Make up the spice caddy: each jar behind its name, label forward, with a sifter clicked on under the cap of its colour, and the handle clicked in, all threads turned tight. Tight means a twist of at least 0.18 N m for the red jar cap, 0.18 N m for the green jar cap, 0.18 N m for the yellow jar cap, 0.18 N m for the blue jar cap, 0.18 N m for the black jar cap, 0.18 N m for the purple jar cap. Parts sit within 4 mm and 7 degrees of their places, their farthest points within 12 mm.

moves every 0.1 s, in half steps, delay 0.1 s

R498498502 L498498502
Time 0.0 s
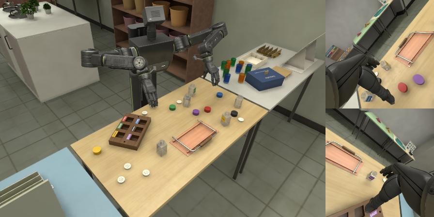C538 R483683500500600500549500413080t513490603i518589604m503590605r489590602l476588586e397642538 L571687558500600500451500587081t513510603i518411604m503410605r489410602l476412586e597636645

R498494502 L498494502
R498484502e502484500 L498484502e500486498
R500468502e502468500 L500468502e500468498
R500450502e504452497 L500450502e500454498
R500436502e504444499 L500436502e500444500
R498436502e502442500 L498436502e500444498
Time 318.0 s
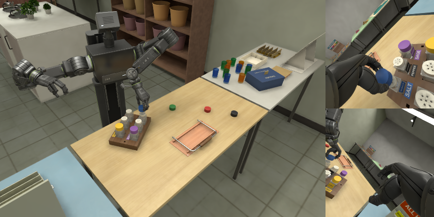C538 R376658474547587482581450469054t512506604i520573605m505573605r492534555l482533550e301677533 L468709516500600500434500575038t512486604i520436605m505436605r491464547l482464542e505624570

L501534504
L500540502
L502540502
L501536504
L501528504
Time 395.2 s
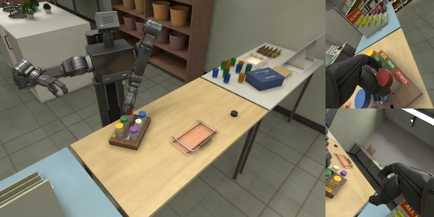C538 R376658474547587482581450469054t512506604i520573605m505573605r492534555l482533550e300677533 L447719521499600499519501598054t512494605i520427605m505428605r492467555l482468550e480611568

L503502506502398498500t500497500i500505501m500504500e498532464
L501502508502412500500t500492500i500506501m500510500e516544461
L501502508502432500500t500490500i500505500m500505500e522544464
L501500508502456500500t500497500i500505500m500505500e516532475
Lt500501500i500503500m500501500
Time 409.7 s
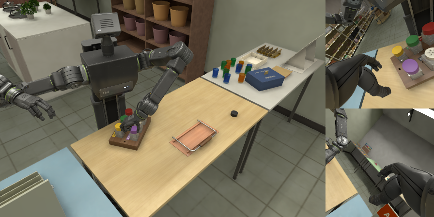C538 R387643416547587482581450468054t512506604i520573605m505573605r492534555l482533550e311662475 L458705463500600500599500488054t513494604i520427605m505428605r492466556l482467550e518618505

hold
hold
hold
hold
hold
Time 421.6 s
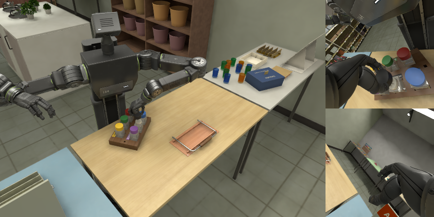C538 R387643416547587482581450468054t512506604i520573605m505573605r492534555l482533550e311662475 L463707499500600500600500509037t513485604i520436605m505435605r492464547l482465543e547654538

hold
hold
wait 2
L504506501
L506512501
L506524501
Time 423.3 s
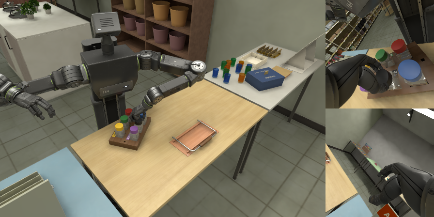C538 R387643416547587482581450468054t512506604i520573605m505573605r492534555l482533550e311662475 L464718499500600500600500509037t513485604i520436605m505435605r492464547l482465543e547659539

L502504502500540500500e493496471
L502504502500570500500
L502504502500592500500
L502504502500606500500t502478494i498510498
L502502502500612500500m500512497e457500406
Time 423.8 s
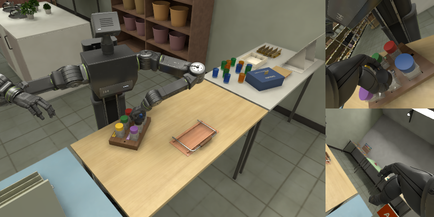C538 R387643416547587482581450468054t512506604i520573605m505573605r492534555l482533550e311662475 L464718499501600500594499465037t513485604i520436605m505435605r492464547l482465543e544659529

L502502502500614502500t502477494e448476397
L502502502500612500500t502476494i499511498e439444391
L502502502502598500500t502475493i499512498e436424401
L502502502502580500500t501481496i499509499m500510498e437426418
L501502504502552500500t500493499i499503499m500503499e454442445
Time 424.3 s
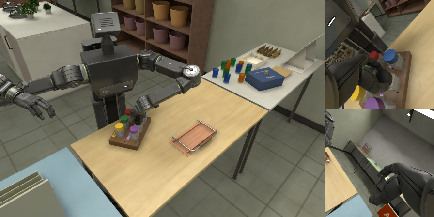C538 R387643416547587482581450468054t512506604i520573605m505573605r492534555l482533550e311662475 L464718499500600500548500412037t514485604i520436605m505435605r492464547l482465543e533650510

L501504504500528500500t500501500i500499500m500499500
L499504504t499501500i500499500m500498500e483472483
L499504504500502500500t499501500i500498500m500498500e488478490
L499502504500482500500t499501500i500497500m500497500
L498500502500460500500t499506500i500494500m500494500r500501501l500500501
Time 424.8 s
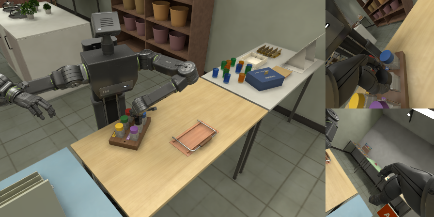C538 R387643416547587482581450468054t512506604i520573605m505573605r492534555l482533550e311662475 L464719499500600500539500408043t514488604i520433605m505432605r492464547l482465543e529644506

L500498502500430500500t499508500r500500503l500501503e541508550
L500500502500408500500r500501504l500501502
L502500502500394500500t499502500l501502504
L500498502500388500500m500500501r500502503l500500503
L500498502500386500500t500499500i500499500r500501504
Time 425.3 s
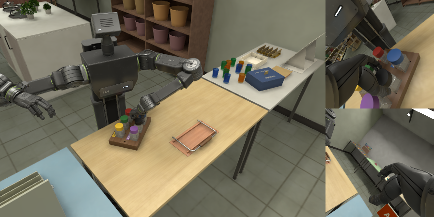C538 R387643416547587482581450468054t512506604i520573605m505573605r492534555l482533550e311662475 L464719499501600500584500446054t513495605i520429605m505427605r492465552l482467547e538644518

L498498500498388502500t500497500i500503500m500503500r500501504l500500503
L500498502498402502500t500491500i500506500m500508500e525476561
L500496502498422502500t500490500m500505500e521494551
L498496502500450502500t500496500i500505500m500505500
L498498502500472502500t500501500i500505500m500505500
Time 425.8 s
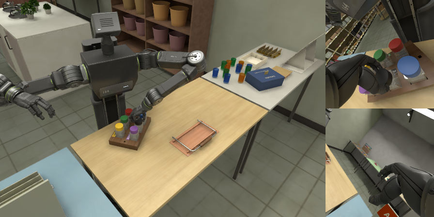C538 R387643416547587482581450468054t512506604i520573605m505573605r492534555l482533550e311662475 L463719498500600500600500506041t512487605i520434605m505433605r492466556l482467550e544640530

Lt501486497i499507499m500508498r500500499l500500499
L500500502500500500500t504468491i499513498m500514496r500500497l500500498
L502500502500520500500t506456482i498519495m500519493l501500498e501516496
L501500504500542500500t504465488i498516497m500515495l501499498
L501500504500568500500t502475493i498512498m500512496r500500498l501499498
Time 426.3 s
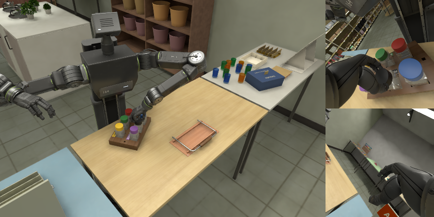C538 R387643416547587482581450468054t512506604i520573605m505573605r492534555l482533550e311662475 L463719498500600500600500498037t513484604i521435605m505435605r492466553l482466548e544642530

L501500504500592500500t502478494i498511498m500511497r500500498
L501500504500606500500t502481495i498510498m500510497r500500498l500500498
L501500504500612502500t501484497i499509499m501508498r500500498l500500498
L501500504500614502500t500486497i499508499m501507498r500500498
L501500504500614500500r500500498l500500498e442498413
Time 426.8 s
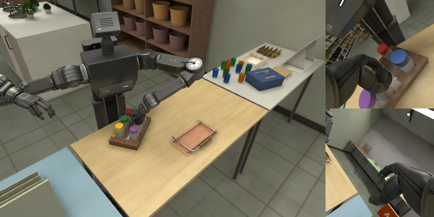C538 R387643416547587482581450468054t512506604i520573605m505573605r492534555l482533550e311662475 L464719499500600500579500438038t513485604i520435605m505435605r492466550l482466545e539647518

L501500504500600500500r500499498
L501500504500582500500t500487498i499507499e448482436
L501500504502552500500t500495500i500502500m500502500r500500501l500500501
L501500504t500501500i500499500m500499500
Li500498500m500498500
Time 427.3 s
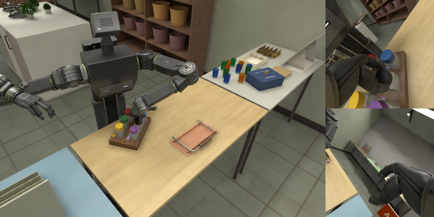C538 R387643416547587482581450468054t512506604i520573605m505573605r492534555l482533550e311662475 L463719499500600500538500407040t513487604i520434605m505434605r492466549l482466545e530645506

Lt500501500i500498500m500498500
Lt500502500i500497500m500497500
Lt500506500i500494500m500495500r500500501l500500501
Lt500508500i500496500r500500502
Lt500505500r500501502l500500502
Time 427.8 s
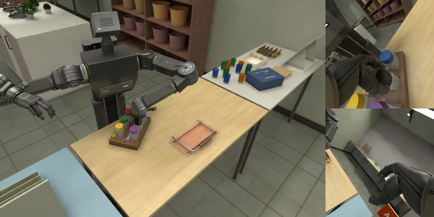C538 R387643416547587482581450468054t512506604i520573605m505573605r492534555l482533550e311662475 L463719499500600501537501407052t513493604i520428605m505429605r492466550l482466546e529645505

Lt500501500r500501503l500500502
Lr500500502
Lm501500500r500499503l501501503
L500498502498498500500
L500498502498482500500
L500498502498460500500
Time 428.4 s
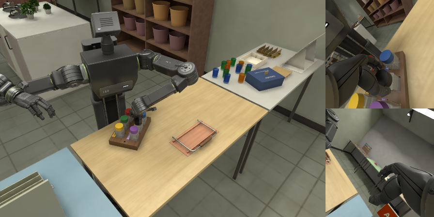C538 R387643416547587482581450468054t512506604i520573605m505573605r492534555l482533550e311662475 L463719499500600500541500409053t513494604i520428605m506428605r492466555l483467550e530645506

L500500502500430500500
L500500502500408500500
L502500502500394500500e549490575
L502498502500388500500
L500498502500386502500
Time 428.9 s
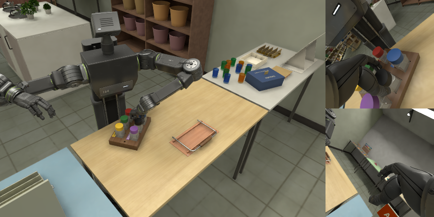C538 R387643416547587482581450468054t512506604i520573605m505573605r492534555l482533550e311662475 L464719499501600500584499446053t513494604i520428605m506428605r492466555l483467550e538644518

L500496502500388502500t500497500i500503500m500503500
L498498502500402502500t500494500i500505500m500505500e532490566
L498498502498420502500i500505500m500505500e526502554
L498498502498448502500t500495500i500505500m500505500
Lt500496500i500505500m500505500
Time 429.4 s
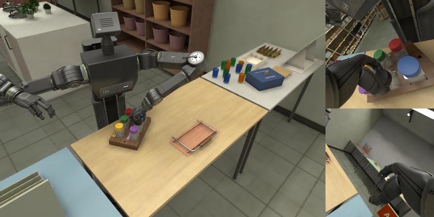C538 R387643416547587482581450468054t512506604i520573605m505573605r492534555l482533550e311662475 L463719499500600500600500509042t513488604i520434605m506433605r492466555l483467550e544642530

Lt500501500i500501500m500502500
L500500502500500500500t501484498i499507499m499507498r499500499l500500499
L500500502500518500500t503467491i498515497m499514496r499500498l500500498e502520498
L500500502500540500500t505457482i498521494m499520492
L500500502500570500500t504460484r500500498l500500498
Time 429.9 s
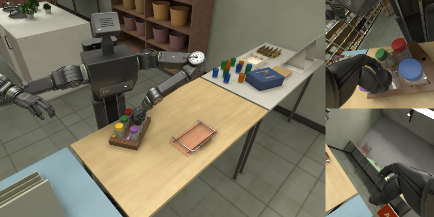C538 R387643416547587482581450468054t512506604i520573605m505573605r492534555l482533550e311662475 L463719498500600500600500503037t513485604i520435605m505435605r491466553l482467548e544644530

L501498504500592500500t504462485i498522494m500521493r500500498l501500498
L501498504500606502500t502468489i497519496m500518495r500500498
L501500504502612502500t501474492i497515497m500514496r500500498l500500498
L499500504502616502500t501481495i498511498m500511497r500500498l500500498e448506410
L499500504500614500500t500486497i499509498m500508498r500500498
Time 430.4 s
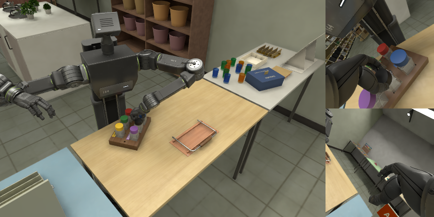C538 R387643416547587482581450468054t512506604i520573605m505573605r492534555l482533550e311662475 L463719499500600500573500432038t513486604i521436605m505435605r492467550l482467545e539648518

L501500504500600500500t500490498i499507499m501506499r500499498l500499498e439484419
L501500504500580500500t500491499i499506499m501505499r500499498e444474435
L501498504500552500500t500487498i499507499m500506499
Lt501479496i499510499m500509498r500499499l500499499
Lt502470492i498515497m500514496
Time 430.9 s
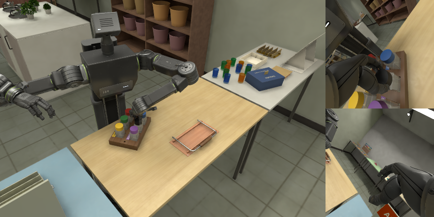C538 R387643416547587482581450468054t512506604i520573605m505573605r492534555l482533550e311662475 L463719499500600500538500407038t513487604i520436605m505436605r492465548l482466543e529645506

Lt502468491r500499499
Lt502471492r500499499
L500500502t501473493i498514497m500513496
Lt501486498i499507499m500506499
Lt500500499i501500500m500501500r500501500
Lt500501500i500499500m500499500
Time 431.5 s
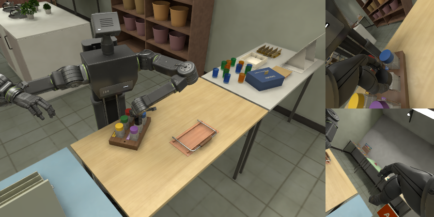C538 R387643416547587482581450468054t512506604i520573605m505573605r492534555l482533550e311662475 L463719499500600500537500407039t513487605i520436606m505435606r492464547l482465543e529645505

Lt500501500i500498500m500498500
Lt500501500i500498500m500498500
Lt500502500i500497500m500497500
Lt500506500i500493500m500493500r500500503l500501503
Lm500495500r500501503
Lt500503500i499496500r500501506l501501505
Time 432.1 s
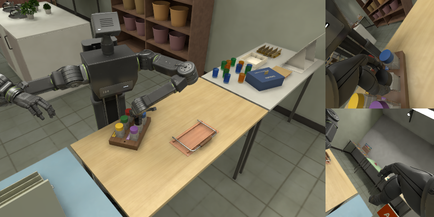C538 R387643416547587482581450468054t512506604i520573605m505573605r492534555l482533550e311662475 L463719499500600500537500407054t513494604i521428606m505428606r492466550l482466545e529645505

hold
Lr500501503l500500502
Lr500500502l500500501
L500498502500490500500l500500501
L500498502500472500500r500499502l500501502
L500498502500444500500l500500501
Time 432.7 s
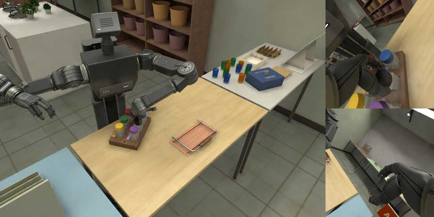C538 R387643416547587482581450468054t512506604i520573605m505573605r492534555l482533550e311662475 L463719499500600500539500408054t513494604i520427606m505428605r492467555l482466549e530645506

L501500504500418500500l500501501
L501500504500400500500e550486568
L500500502498390500500
L500498500498388500500
L500498500498386502500
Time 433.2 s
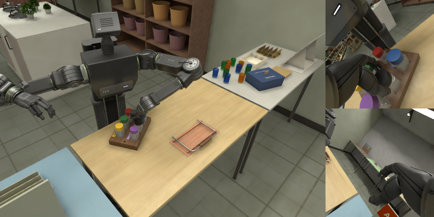C538 R387643416547587482581450468054t512506604i520573605m505573605r492534555l482533550e311662475 L463719499501600500584499446054t513494604i520427606m505428605r492466556l482468550e539642519

L500498502500394502500t500494500i500504500m500505500e532482570
L500498502501410504500t500489500i500510500e529496562
L500496502500434502500t500495500m500505500e522506547
L498496502500462502500t500496500i500504500m500505500
Lt500493499i500503499m500504499
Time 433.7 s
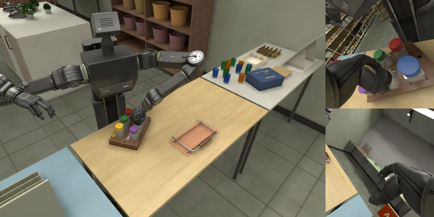C538 R387643416547587482581450468054t512506604i520573605m505573605r492534555l482533550e311662475 L464719498500600500600500509041t512488605i520435606m505434606r492466556l482468550e544640530

Lt502475495i499511498m500511497r500500498l501499498
L500500502500508500500t504461486i498519495m500518494e502514502
L500500502498528500500t505459483i498521494m499520492r500500497l501500498e501520494
L500500502498554500500t505461484i498522494m499521492l500500498
L501500504500582500500t504465487i498520495m500520493r500500498l500500498
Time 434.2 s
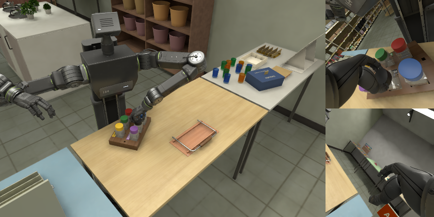C538 R387643416547587482581450468054t512506604i520573605m505573605r492534555l482533550e311662475 L463719498500600500600500499036t513484604i520436605m504435605r492466553l483467548e544643529

L501500504500600500500t502471491i498517497m500516496r500500498l500500498
L499498504500610502500t500478494i499513498m500512497r500500498l500500498
L499498504500614502500t500484496i499510498m500509498r500500498
L501500504500616502500t500488498i499508499m501507499r500500498l500499498e444506412
L501500504500608500500t500491499i499506499m501505499r499500498
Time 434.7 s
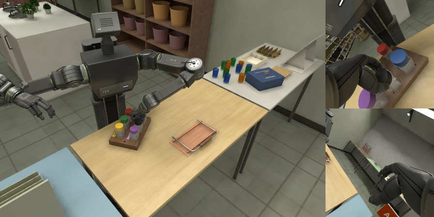C538 R387643416547587482581450468054t512506604i520573605m505573605r492534555l482533550e311662475 L463719499500600500573500432038t513486604i520436605m505435605r492466550l482467545e537648516

L500498502500592500500t500491499i499505499e441488427
L500500502500566500500t500495500i500502500m500502500r500500499
L501498504500538500500t500499500i500499500m499500500r501500501l500501501e473486470
L501498504t500499500m500499500
Lt500500499i500498500m500498500
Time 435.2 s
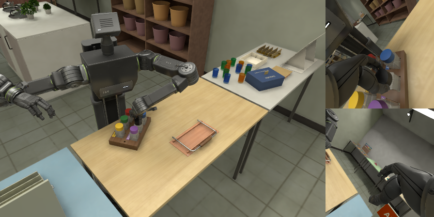C538 R387643416547587482581450468054t512506604i520573605m505573605r492534555l482533550e311662475 L463719499499600500538500407041t513488605i520435606m505435606r492466549l482466544e530645506

Lt500501500i500498500m500497500
Lt500502500i500497500m500497500
Lt500508500i500493500m500493500r500500502l500500501
Lt499507500i500495500m500496500r499500503l501501502
Lt499503500r499500503l501501502
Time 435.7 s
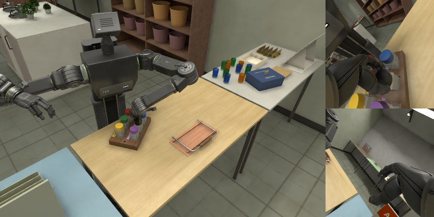C538 R387643416547587482581450468054t512506604i520573605m505573605r492534555l482533550e311662475 L463719499500600500537500407052t513493605i520429606m505429606r492466551l482467545e529645505

Lr499500503l500500501
Lr500500502l500500501
Lt500499500r500500502l500500501
L500500502500490500500l500500501
L500500502500472500500r500500501l500500501
L500500502500444500500l500500501
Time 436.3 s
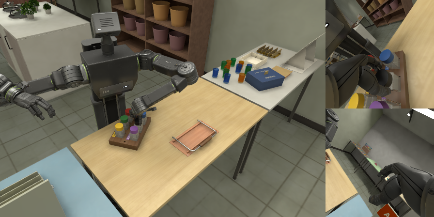C538 R387643416547587482581450468054t512506604i520573605m505573605r492534555l482533550e311662475 L463719499500600500541500409054t513494605i520428605m505428606r492466555l482468548e530645506

L502500502500418500500l500500501
L502500502500400500500l500500501
L502498502500390500500
L500498502500386502500e542478576
L500498502500386502500
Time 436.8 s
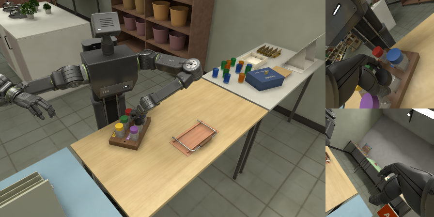C538 R387643416547587482581450468054t512506604i520573605m505573605r492534555l482533550e311662475 L464720499501600500584499446054t513494605i520428605m505428606r492466555l482468549e539644519

L498498502500394502500t500495500i500505500m500505500e530482568
L498496502500410502500t500489500i500510500e527498560
L498496502498434502500i500505500m500505500e523512549
Lt500496500i500505500m500506500
Lt501495499i499505499m500504499
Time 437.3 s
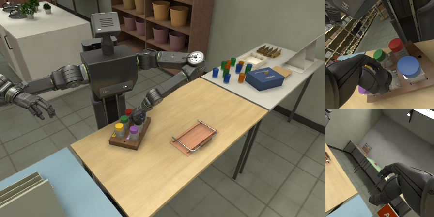C538 R387643416547587482581450468054t512506604i520573605m505573605r492534555l482533550e311662475 L463719498500600500600500509040t512487605i520434606m505433606r492466555l482468549e544642530

L500500502500494500500t502478494i499514497m500511496r500500498l501499499
L500500502500508500500t504462486i498520495m500518494l501499498e502514502
L500500502500528500500t505460484i498521494m500518493r500500497
L501500504500556500500t504462485i497522494m499520493l500500498
L501500504500582500500t504467489i497519496m499517495r500500498l500500498
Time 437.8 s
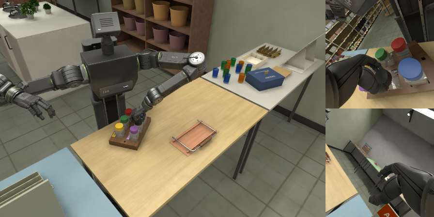C538 R387643416547587482581450468054t512506604i520573605m505573605r492534555l482533550e311662475 L463719498500600500600500503036t513484604i521437605m505435605r492466553l482467548e544644530

L501500504500600500500t502474492i498516497m500514496r500500498
L498500502500610502500t501481496i499512498m501510498r500500498l500499498
L498500502502614502500t500486497i499510498m501508498r500500498
L501500504502616500500t500490498i499508499m500506499r500500498l500499498e444500408
L501498504500606500500t500492499i499506499m500504499r500499498
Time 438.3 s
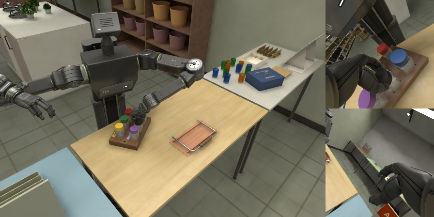C538 R387643416547587482581450468054t512506604i520573605m505573605r492534555l482533550e311662475 L463720499500600500573500432038t513486604i520436606m505435605r492466550l482466544e537649516

L501498504500592500500e443474427
L501500504500566500500t500486498i499508499m500506499e452470445
L500500502500538500500t501477495i499511498m500509498r500499499
Lt502473493i499514497m500512497
L501498504500506500500t501474493m500511497
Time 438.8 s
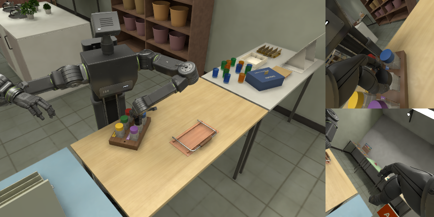C538 R387643416547587482581450468054t512506604i520573605m505573605r492534555l482533550e311662475 L463719499500600500538500407037t513486604i520437606m505436605r492465548l482466544e529644505

Lt501476494i498513497r499499499l500499499
Lt501478495i498512497m500510497
L500500502t500481496i498511498m500509498
Lt500483496i499509498m500507498
Lt500491499i499505499m500504499
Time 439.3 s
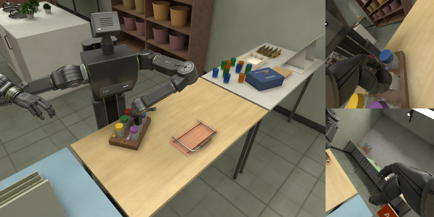C538 R387643416547587482581450468054t512506604i520573605m505573605r492534555l482533550e311662475 L463719499500600500536500407037t513486604i520437605m505436605r491464547l482465543e529644505

Lt500499500i501500500m500501500
Lt500501500i500499500m500499500
Lt500501500i500498500m500498500
Lt500501500i500498500m500498500
Lt500502500i500497500m500497500
Lt500507500i500492500m500493500r500501503l500500502
Lt500505500m500494500l501502504
Lt500503500i499496500r500501506l501503504
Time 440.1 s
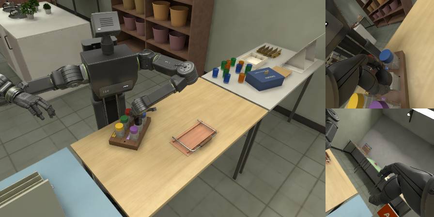C538 R387643416547587482581450468054t512506604i520573605m505573605r492534555l482533550e311662475 L463720499500600500536500407051t513493605i521430606m505430605r491465548l481465544e529644505

Lr500501504l500502504
Lr500500503l500500502
Lr500500502l500500502
L501498504500490500500
L501498504500470500500
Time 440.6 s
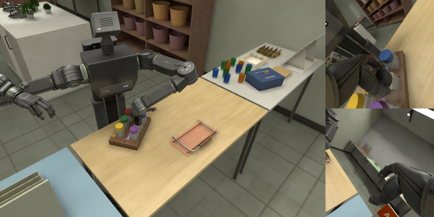C538 R387643416547587482581450468054t512506604i520573605m505573605r492534555l482533550e311662475 L463720499500600500537500407054t513494605i520428606m505427605r491466554l482467549e529644505

L500498502500444500500t500499500r500500501l501500501
L500500502500418500500
L502500502498400500500
L502500502498390500500r500501501
L500498502500388500500
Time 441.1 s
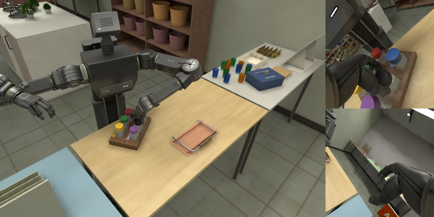C538 R387643416547587482581450468054t512506604i520573605m505573605r492534555l482533550e311662475 L464720499501600500580499440054t513494605i520428606m505427605r491466555l482467550e537644516

L500498502500386502500
L498496502500394502500t500495500i500505500m500506500e527472564
L500496502498410502500t500490500i500510500m500510500e524488559
L498496502498434502500t500489499i500504500m500505499r500500499l500500499
Lt499500500m500501500l499500500e513510528
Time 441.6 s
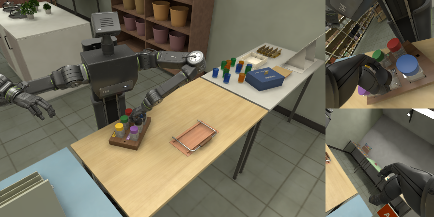C538 R387643416547587482581450468054t512506604i520573605m505573605r492534555l482533550e311662475 L464719498501600500600499503040t513487605i520434606m505434605r491467556l482467550e543640529

L500500502500482502500t500493499i500505499m500505499l500499500
L500500502t502477494i499515497m500515496r500499498l500500499
L500500502500508500500t505462486i498522495m500521493r500500497l501500498
L500500502500528500500t506459483i498522494m499522492l501500498
L500500502500556500500t505461484m499522492r500500498l501500498
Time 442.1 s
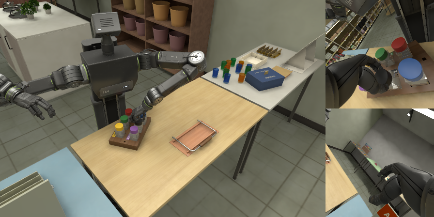C538 R387643416547587482581450468054t512506604i520573605m505573605r492534555l482533550e311662475 L463720498500600500600500506036t513485604i520437605m505435605r491466553l482467548e544642530

L501500504500582500500t504465487i498519495m499520493r500500498l501500498
L499498504500600500500t501472492i498516497m500515496r500500498
L499498504500610502500t499480495i499512498m501511497r500500498l500500498
L501500504502614502500t498485497i499509499m501509498r500500498l500500498
L501500504500616502500t498489498i499507499m501507499r500499498e444508412
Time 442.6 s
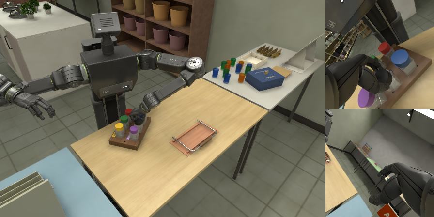C538 R387643416547587482581450468054t512506604i520573605m505573605r492534555l482533550e311662475 L463720499500600500583500445037t514486604i520436605m505436605r492466550l482467545e539647519

L501500504500608500500t499492499i499505499m500505499r500499498l500499498
L501500504500592500500t499493499i500504499l500499499e441490427
L500500502500566500500t500496500i500502500m500502500
L500498502500538500500t500499500i500500501m500499500r500501501l500501501e473486470
Lt501500500i500499500
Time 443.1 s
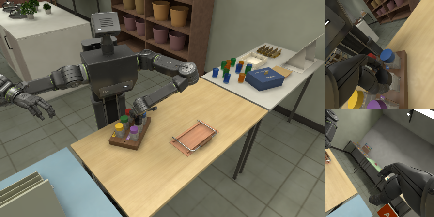C538 R387643416547587482581450468054t512506604i520573605m505573605r492534555l482533550e311662475 L463720499500600500539500408040t513488605i520436606m505435606r492466548l482466544e530646506

Lt500501500i500498500m500498500
Lt499501500i500498500m500498500
Lt499502500i500497500m500497500
Lt499507500i500493500m500493500r500500502l501500501
Lt499505500m500495500l501500503
